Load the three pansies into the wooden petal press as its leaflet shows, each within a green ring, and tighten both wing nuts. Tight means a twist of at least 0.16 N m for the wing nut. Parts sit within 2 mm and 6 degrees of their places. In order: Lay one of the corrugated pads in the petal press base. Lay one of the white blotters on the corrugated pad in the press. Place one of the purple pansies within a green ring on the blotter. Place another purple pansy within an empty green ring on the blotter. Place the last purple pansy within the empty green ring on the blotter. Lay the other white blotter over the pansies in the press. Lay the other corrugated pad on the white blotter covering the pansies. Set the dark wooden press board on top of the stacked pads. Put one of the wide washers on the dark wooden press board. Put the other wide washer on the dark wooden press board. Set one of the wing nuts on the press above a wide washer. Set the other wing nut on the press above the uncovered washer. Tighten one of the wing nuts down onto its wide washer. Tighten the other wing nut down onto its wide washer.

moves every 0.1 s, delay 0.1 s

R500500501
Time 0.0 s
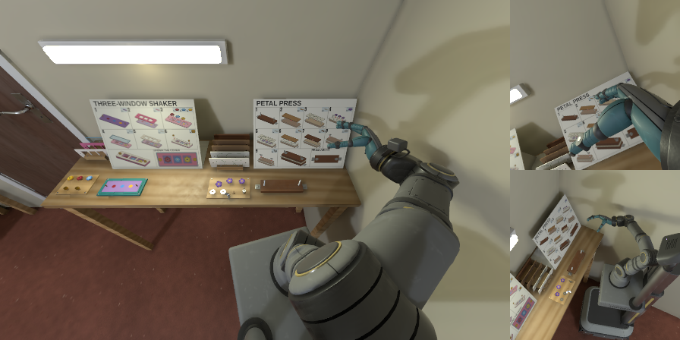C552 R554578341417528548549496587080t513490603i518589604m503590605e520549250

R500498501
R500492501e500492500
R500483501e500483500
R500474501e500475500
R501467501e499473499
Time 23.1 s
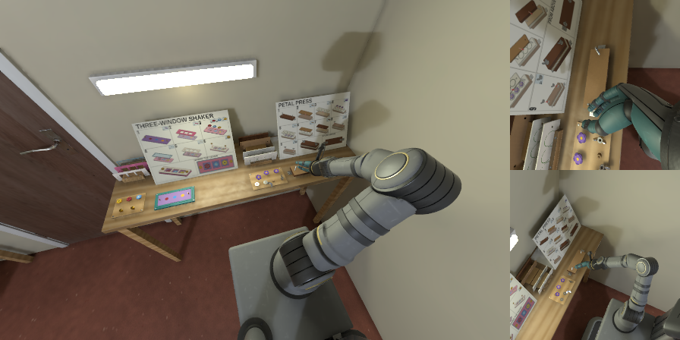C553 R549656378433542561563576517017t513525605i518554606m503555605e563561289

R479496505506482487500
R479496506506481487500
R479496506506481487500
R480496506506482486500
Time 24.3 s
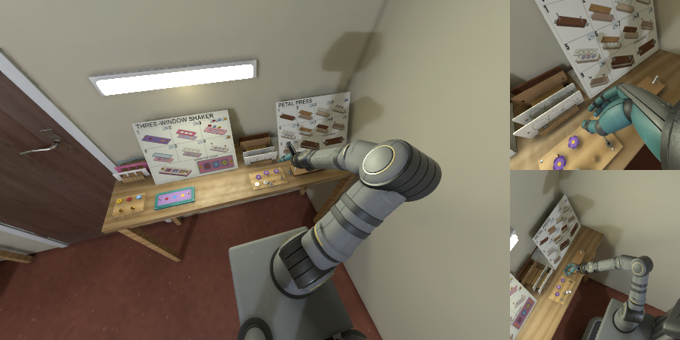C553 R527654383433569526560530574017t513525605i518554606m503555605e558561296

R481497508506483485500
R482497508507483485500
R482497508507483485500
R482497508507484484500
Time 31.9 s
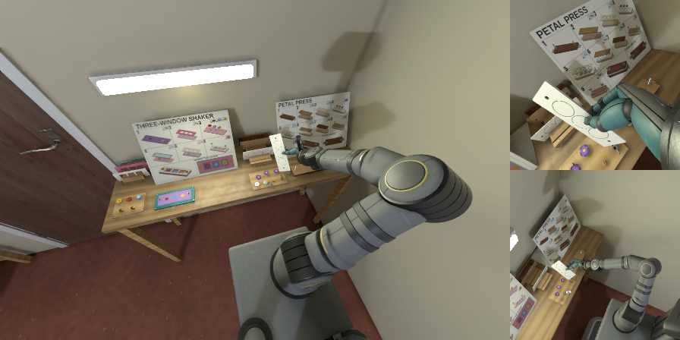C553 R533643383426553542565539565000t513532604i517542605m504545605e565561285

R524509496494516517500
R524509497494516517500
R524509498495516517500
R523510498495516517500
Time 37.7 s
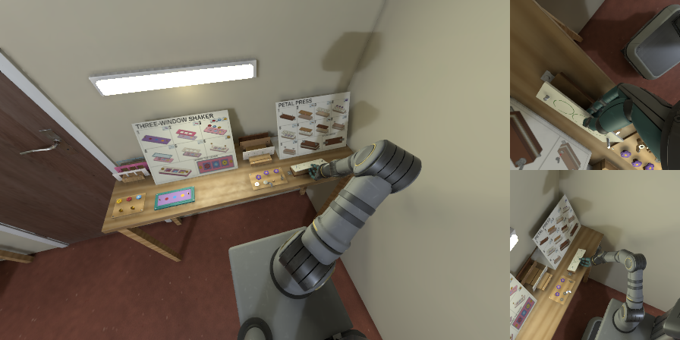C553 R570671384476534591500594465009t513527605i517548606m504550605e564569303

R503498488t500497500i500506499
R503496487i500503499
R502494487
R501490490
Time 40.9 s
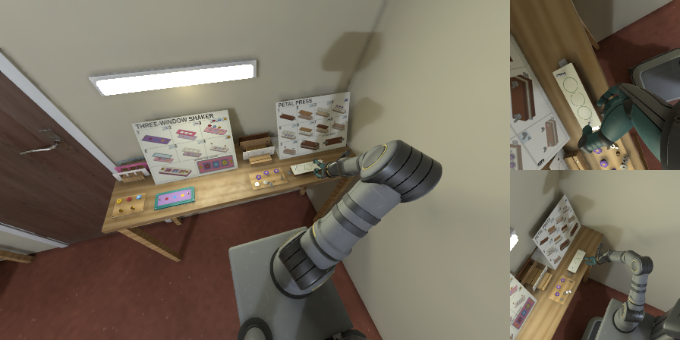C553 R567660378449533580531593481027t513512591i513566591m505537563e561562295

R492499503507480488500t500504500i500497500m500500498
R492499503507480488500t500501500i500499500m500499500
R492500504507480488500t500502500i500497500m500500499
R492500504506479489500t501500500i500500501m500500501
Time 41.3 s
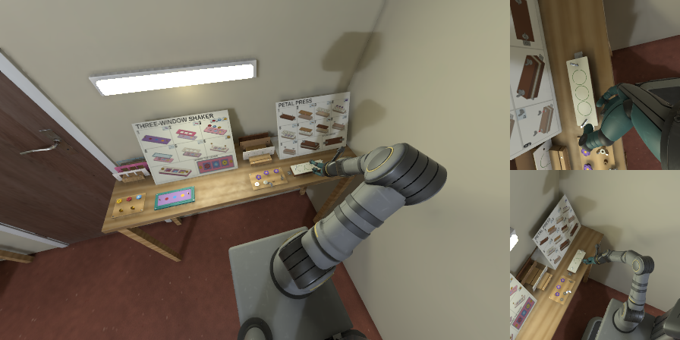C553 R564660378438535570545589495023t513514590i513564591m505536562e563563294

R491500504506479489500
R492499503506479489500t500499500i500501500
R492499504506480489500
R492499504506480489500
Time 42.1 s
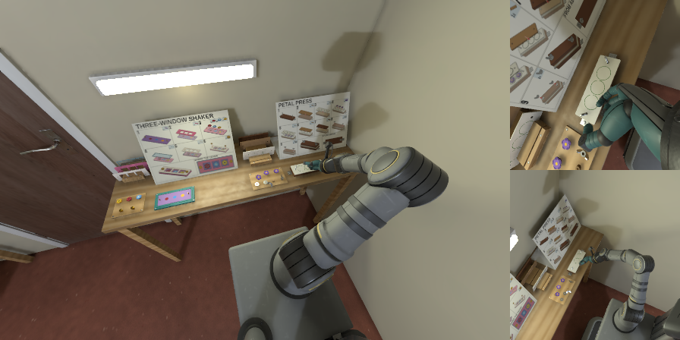C553 R558660380421546541560573534024t513514590i513564591m505537563e566566294

R491499504506480489500
R490499504506480489500
R490499504506480489500
R490499504506479489500
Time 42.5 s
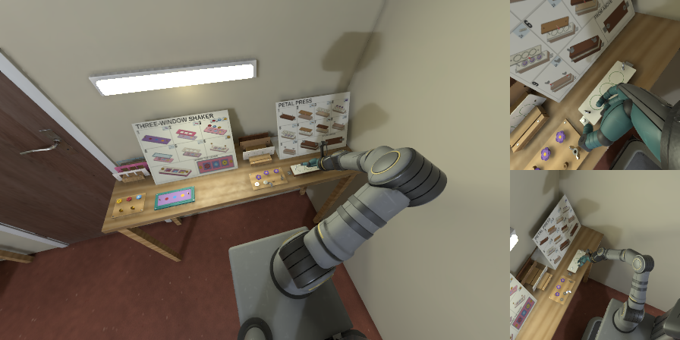C553 R554660381420556523558560556024t513514590i513564591m505537563e567567295

R490499503506479489500
R490498504507479488500e504504501
R489498504507480488500
R490498504507480489500
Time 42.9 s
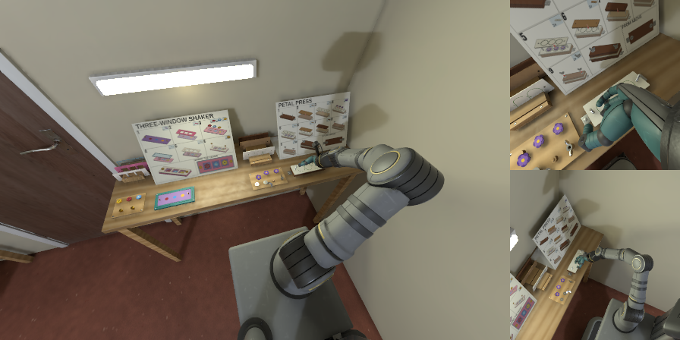C553 R551660381425565509549547573024t513514590i513564591m505537563e568568296

R490499503507480489500
R490499503508480489500
R489499503508480489500
R489499503509480489500
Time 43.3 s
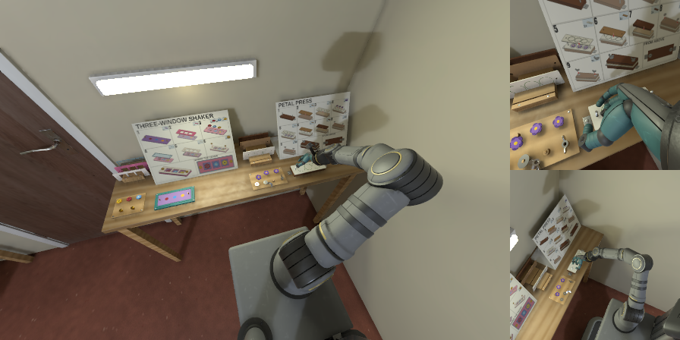C553 R548660382433574498536535587024t513514590i513564591m505537563e569569297

R489499503509480489500
R490499503509480489500
R489498502509480489500
R489498502509480489500
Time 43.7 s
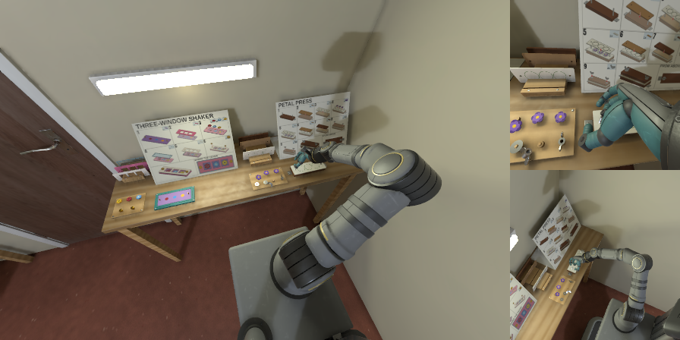C553 R545660382443582492520523595024t513514590i513564591m505537563e569570297

R489499502509481489500
R489499502509481489500
R489499502509480489500
R489499502509480489500
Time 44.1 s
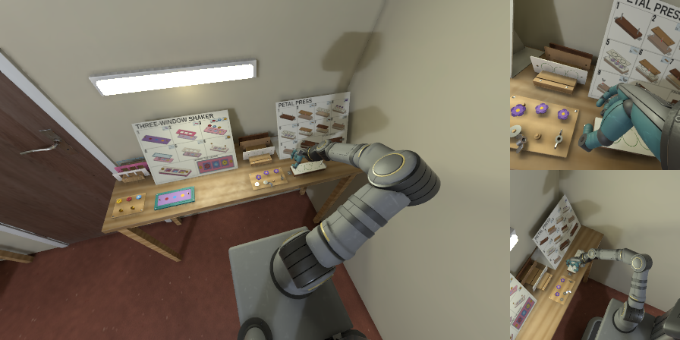C553 R541659383458590490497510599024t513514590i513564591m505537563e570571298

R489499502509480489500
R489499502509481489500
R489499502509480489500
R489500502509480489500
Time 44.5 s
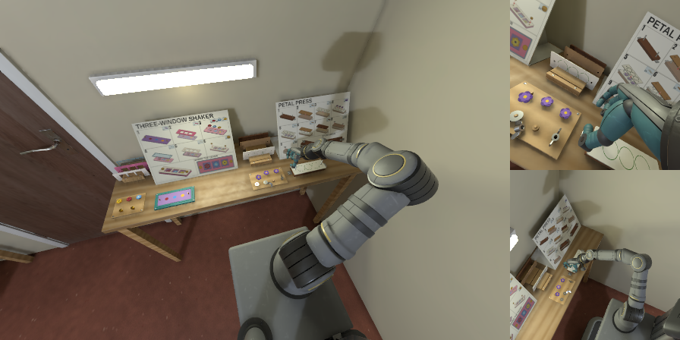C553 R538659383471595491477502597024t513514590i513564591m505537563e570572298

R489500501509480489500
R489500501509480489500
R489499501509480489500
R489499501509480489500
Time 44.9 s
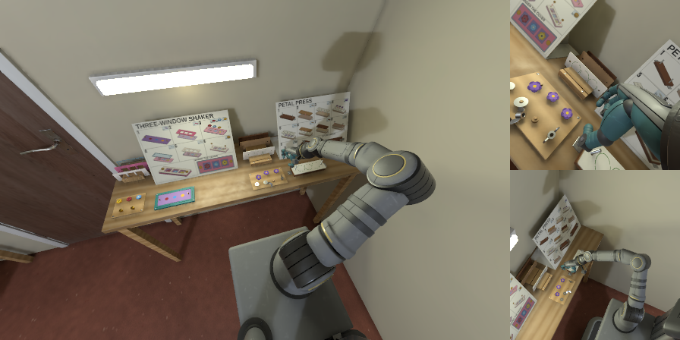C553 R535659384487599498452496588024t513514590i513564591m505537563e571573299

R489500501509481489500
R489500501509481490500
R489500501509480490500
R489502501509480489500
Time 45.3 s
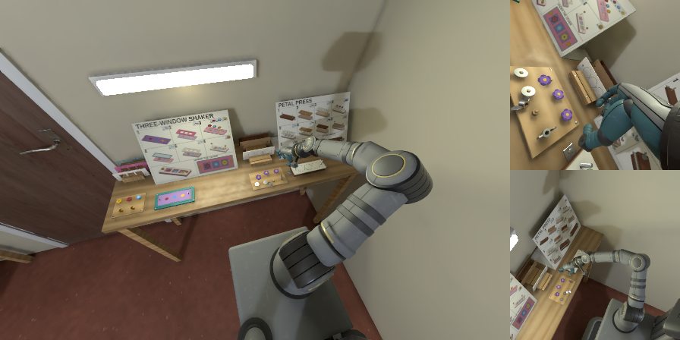C553 R532659384498600506435494576024t513514590i513564591m505537563e571573300

R489506501509480489500
R489514501509481489500
R489521500509482490500
R491528500508485492500
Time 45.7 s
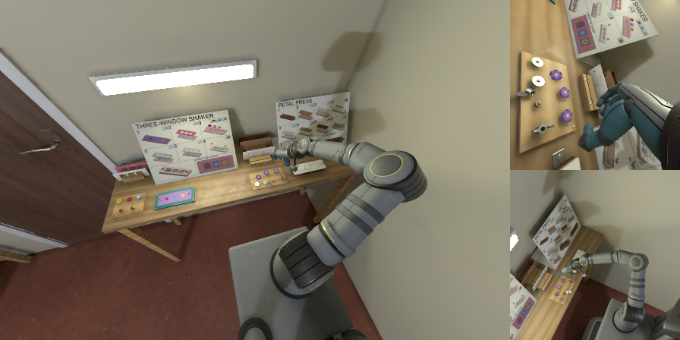C553 R528663385509598519417497556024t513514590i513564591m505537563e571576302

R491531500507487493500
R494530501506490495500
R494525501504492496500
R497517500
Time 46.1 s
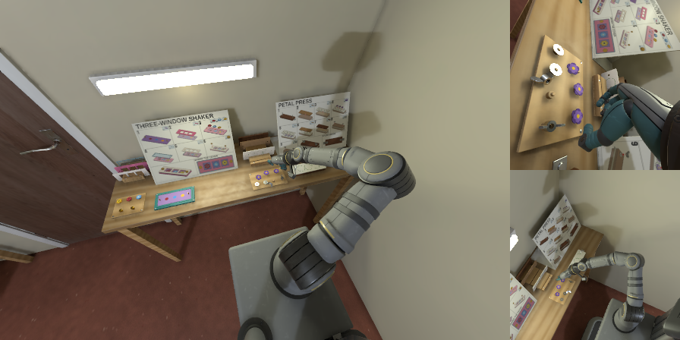C553 R526673385512595527410499544024t513514590i513564591m505537563e572582307

R498508500501498498500
R500502500
hold
hold
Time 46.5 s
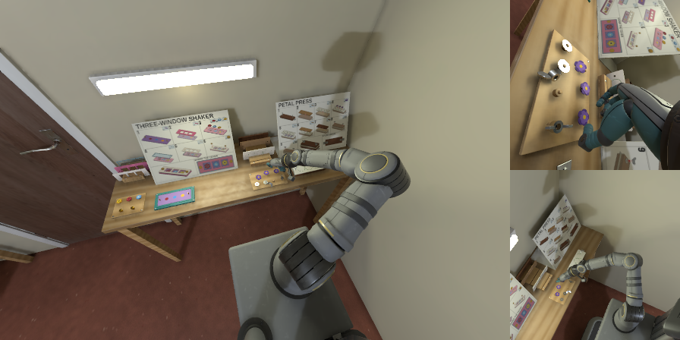C553 R525675385514595528409500542024t513514590i513564591m505537563e572582308

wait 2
R501507501500500501500
R501513502
R502516502500499501500
R501514502
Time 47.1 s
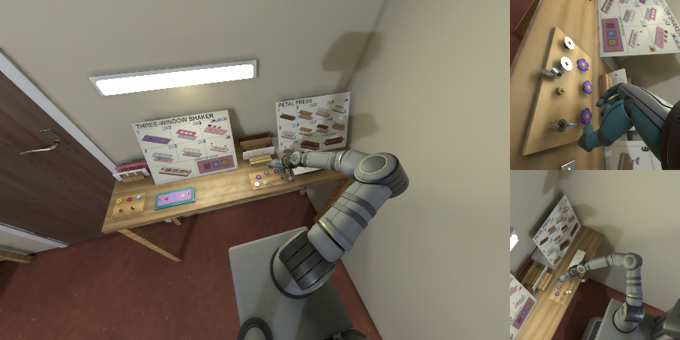C553 R526678386513595528409500542024t513514590i513564591m505537563e572584308

hold
hold
hold
Rt500502500i500497500
Rt501505500i501495500
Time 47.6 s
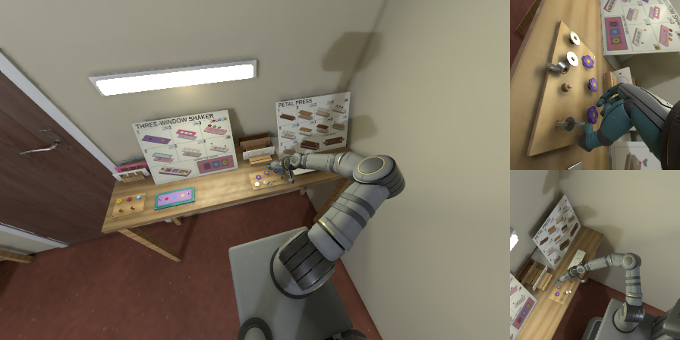C553 R526681386512595529409499541023t513514590i513564591m505537563e573587310

hold
Ri501495500
Ri500495500
Rt500502500i500495500
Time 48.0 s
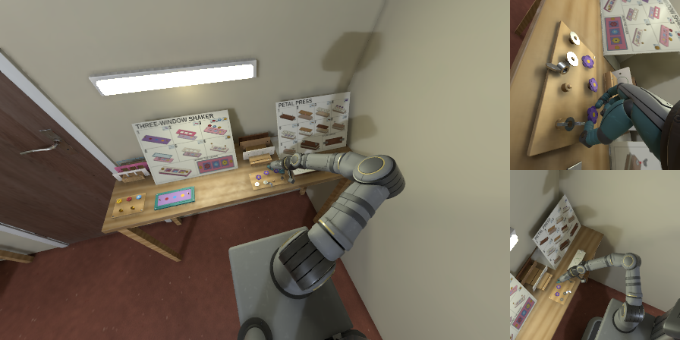C553 R526681386512595529409499541016t514519590i514558591m505537563e573587310

Rt500503500i500495500
Rt500500499i500499500
Rt500500499i500499499m500500498
R500499500t500503499i500497499m500500497
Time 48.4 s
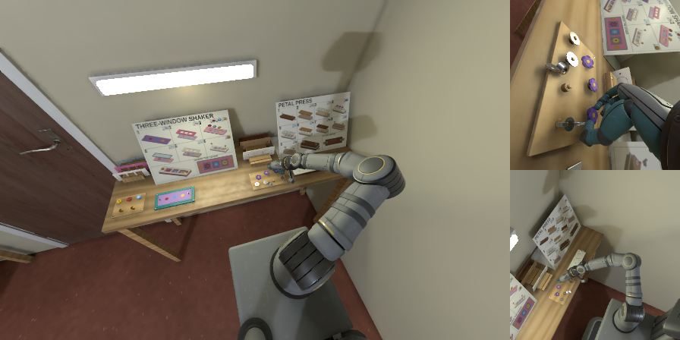C553 R526681386512595529409499541015t514519590i514556592m505537562e573587310

R500496500
R500494500m500500497
R500493501
R500494501m500500498
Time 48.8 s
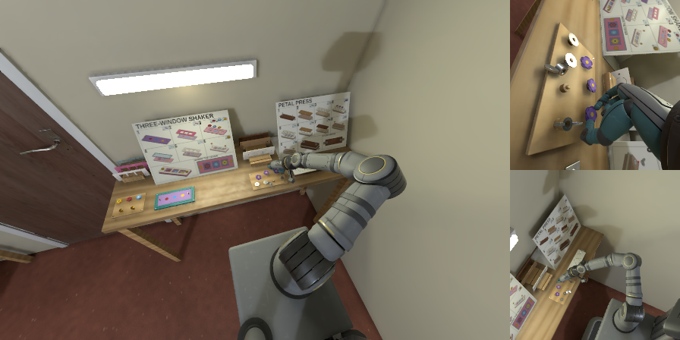C553 R526679386512595528409499541012t514521590i514555592m505537558e573586309

hold
hold
hold
R501489500499501500500
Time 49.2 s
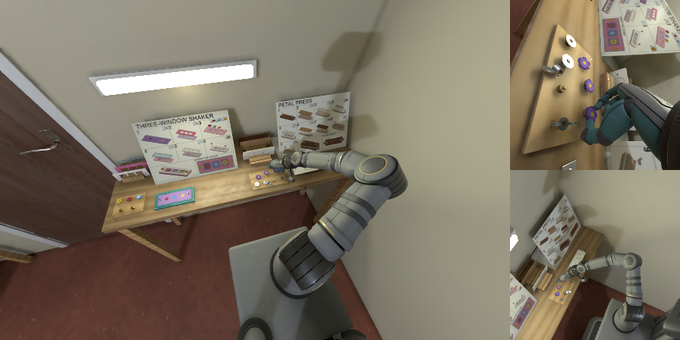C553 R526678386512595528409499541012t514521591i514555592m505537558e573586309

R504478501499503500500
R513468503498509500500
R524466505497514500500
R535475506496519500500
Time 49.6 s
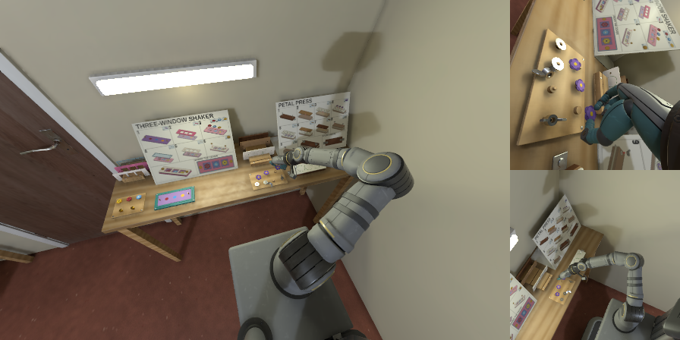C553 R528671387514595526412500547012t514521590i514555592m505537557e572582307

R542486508496521500500
R546495508496523500500
R548498509497523501500
R548499509497524501500
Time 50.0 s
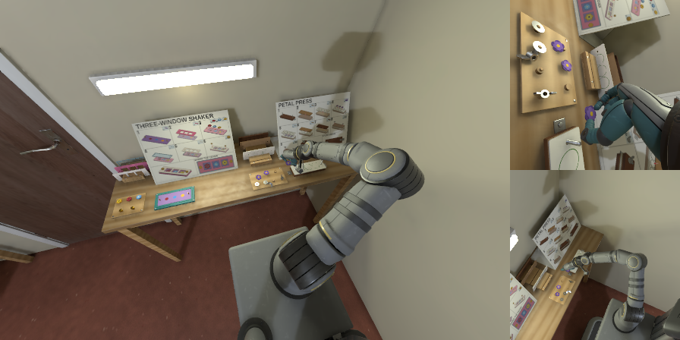C553 R545666389519597516428503569012t514521590i514555592m505537557e569574303

R548500509498524501500
R547500509499524501500
R547500508500523501500
R547500508500523501500
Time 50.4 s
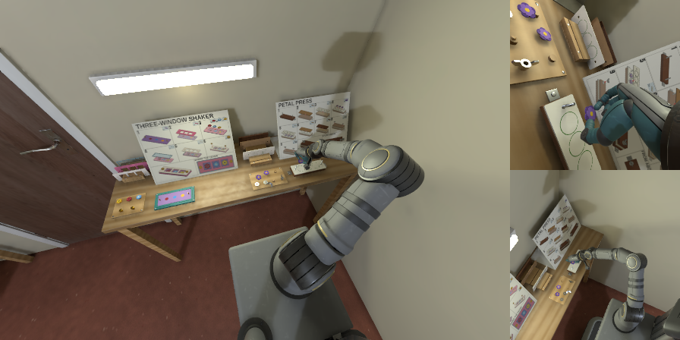C553 R561666392521597509450503587012t514521590i514555592m505537557e567573303

R546503507500523501500
R539507507501519501500
R531512505501515500500
R521517504501510500500
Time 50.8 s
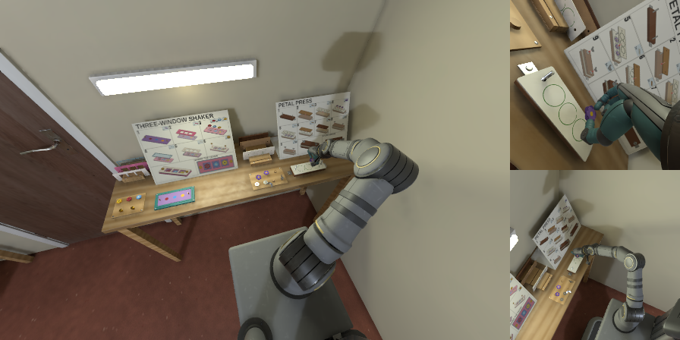C553 R574668394521598505470502595012t514521590i514555592m505537557e566573305

R514520503500507500500
R509521502500505500500
R506520501500503500500
R504513500
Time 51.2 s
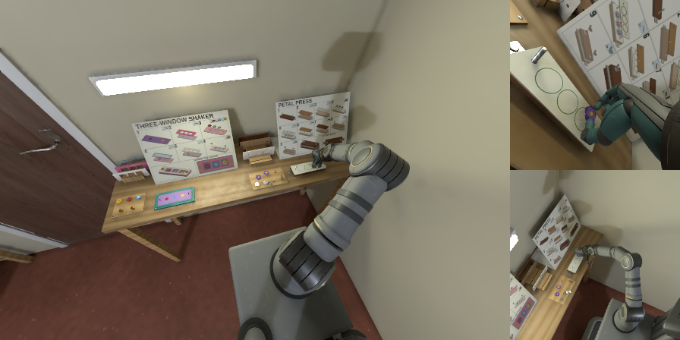C553 R579675395521598503478502598012t514521590i514555592m505537557e567578309

hold
R500502500
hold
hold
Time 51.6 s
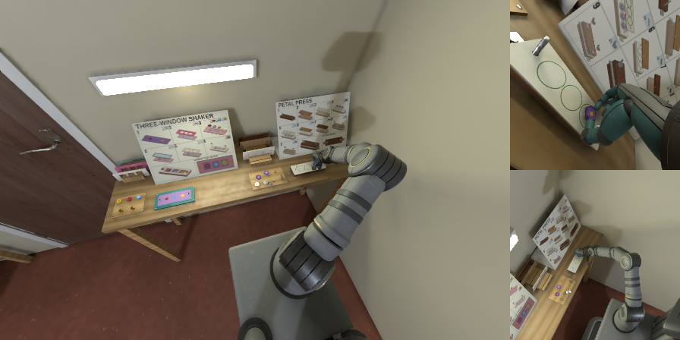C553 R579677395521598503479502598012t514521590i514555592m505537557e567579310

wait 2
R501500500503501501500t501500500
R502501500506502501500
R502502500506502501500
hold
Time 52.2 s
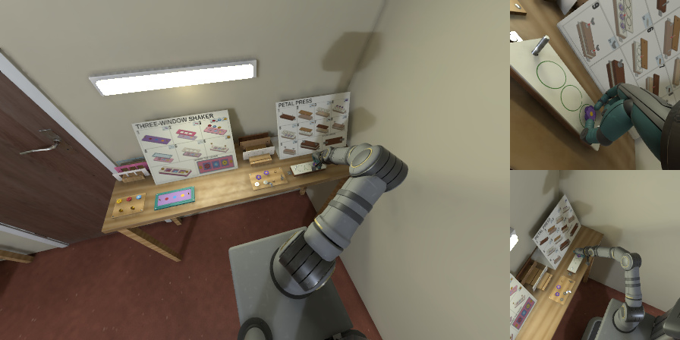C553 R580677395521598505480499598012t515521591i514555592m505537557e568579309

hold
hold
R499501500
R499502500499500500500
hold
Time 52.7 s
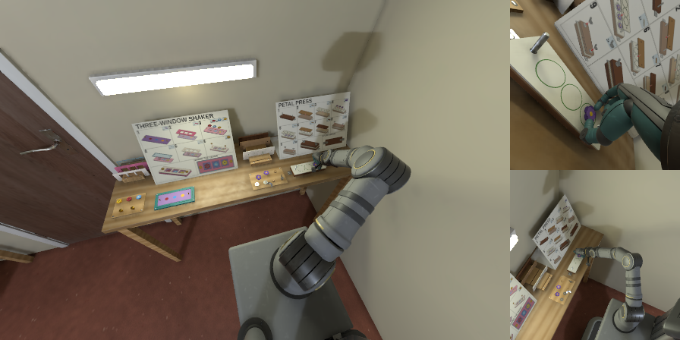C553 R580677395520598508481495598012t515521591i514555592m505537557e569580309

R500501500t499501500
Rt499500500i500499500
Rt500499500i500501500
Rt500498500i500502500
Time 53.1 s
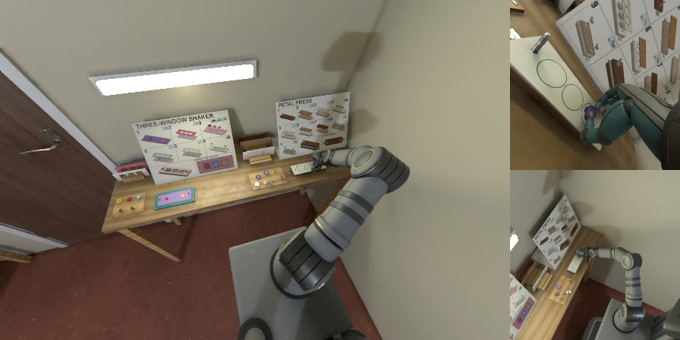C553 R580678395520598508481496598012t514521591i514555592m505537557e569580309

Rt500497500i500503500
Rt500496500i500503500
Rt500494501i499506500m500500501
Rt499494501m500500503
